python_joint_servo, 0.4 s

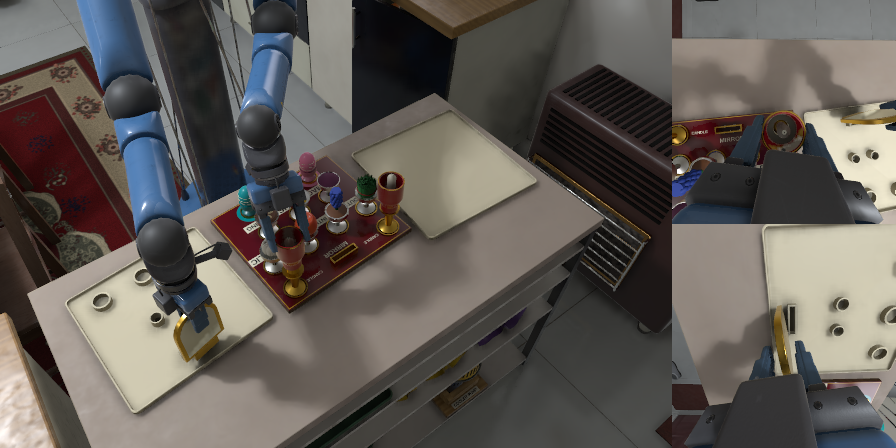R joints 19 42 48 0 -91 61, 637 -409 130, 0 -1 -100, -98 -17 0, 32. L joints -40 42 54 -12 -70 26, 636 -189 184, 45 -12 -88, -26 -96 0, 55. Torso joints 716. Base. Camera 1229 -520 1029, -51 38 -77, 62 78 -2
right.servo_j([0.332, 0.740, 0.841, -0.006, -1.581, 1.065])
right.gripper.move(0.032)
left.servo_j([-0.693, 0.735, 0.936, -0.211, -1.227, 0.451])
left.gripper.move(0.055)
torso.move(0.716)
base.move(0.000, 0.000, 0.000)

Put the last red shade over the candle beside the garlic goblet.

right.servo_j([0.332, 0.747, 0.793, -0.006, -1.539, 1.065])
left.servo_j([-0.693, 0.738, 0.872, -0.215, -1.165, 0.464])
left.gripper.move(0.051)
